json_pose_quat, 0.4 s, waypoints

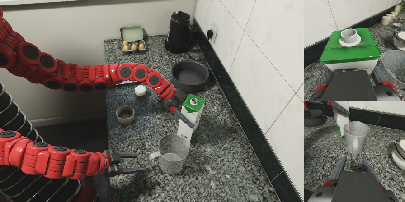R 630 245 121, 43 68 -60, 84 -55 -1, 50. L 719 521 168, 85 5 -52, 6 -100 1, 67. Camera 879 -21 891, -37 54 -75, 81 58 1
{"right": {"position": [0.630, 0.245, 0.121], "rotation": [0.218, -0.787, -0.423, -0.393], "gripper": 0.050}, "left": {"position": [0.719, 0.521, 0.168], "rotation": [0.012, -0.871, -0.027, -0.491], "gripper": 0.067}}

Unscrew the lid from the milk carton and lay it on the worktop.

{"right": {"position": [0.631, 0.246, 0.125], "rotation": [0.221, -0.778, -0.426, -0.405]}, "left": {"position": [0.720, 0.521, 0.168], "rotation": [0.012, -0.871, -0.026, -0.490], "gripper": 0.057}}
